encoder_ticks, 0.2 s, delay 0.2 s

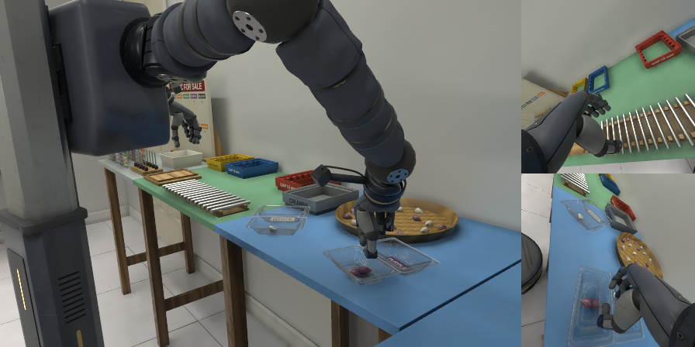R joints 75 114 -118 111 132 -28 -81, 257 -483 37, 0 0 -100, 80 60 0, 17, tips 17 24 106, 17 68 107, 7 44 69, -10 42 60, -22 40 54. L joints 80 69 -88 142 46 -78 78, 420 220 185, 0 0 -100, -100 0 0, 60, tips 15 -10 124, 21 -84 125, 4 -84 125, -12 -85 122, -27 -87 109. Torso joints 698. Camera -387 -807 352, 73 65 -22, 66 -75 -5
2898,3345,705,3305,3553,1730,1127,17,17,24,106,17,68,107,7,44,69,-10,42,60,-22,40,54,2955,2830,1043,3660,2566,1157,2931,60,15,-10,124,21,-84,125,4,-84,125,-12,-85,122,-27,-87,109,698

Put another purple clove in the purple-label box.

2678,3279,931,3343,3379,1878,1529,19,16,23,106,16,69,107,7,44,74,-10,42,63,-21,39,58,2955,2831,1043,3660,2566,1157,2931,60,15,-9,124,21,-85,125,4,-84,125,-12,-85,122,-27,-87,109,698
